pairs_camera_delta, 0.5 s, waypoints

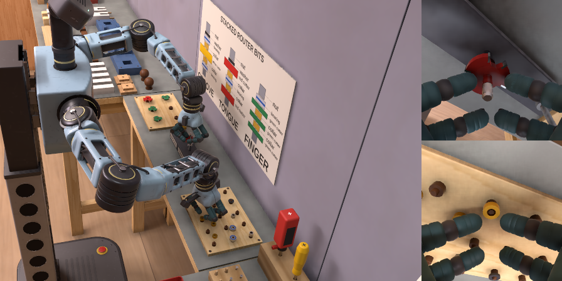R -11 231 1462, 4 75 66, -67 -47 57, 14, tips 19 -16 109, 19 15 109, -19 15 109, -19 -15 109. L -80 11 1680, -9 87 48, 88 30 -37, 22, tips 19 18 109, 19 -20 109, -19 -10 105, -19 10 105. Base. Camera 1044, 9 -82 -57

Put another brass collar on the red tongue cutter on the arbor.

R: position x=-1 y=+6 z=+5 grip=-1 thumb thumb_x=+0 thumb_y=+0 thumb_z=+0 index index_x=+0 index_y=+0 index_z=+0 middle middle_x=+0 middle_y=+0 middle_z=-1 ring ring_x=+0 ring_y=+0 ring_z=+0 | L: position x=-3 y=+14 z=+10 rotation rx=-0.3 ry=+3.2 rz=+2.3 grip=-15 thumb thumb_x=+0 thumb_y=-6 thumb_z=-3 index index_x=+0 index_y=+10 index_z=-6 middle middle_x=+0 middle_y=+0 middle_z=+0 ring ring_x=+0 ring_y=+0 ring_z=+0
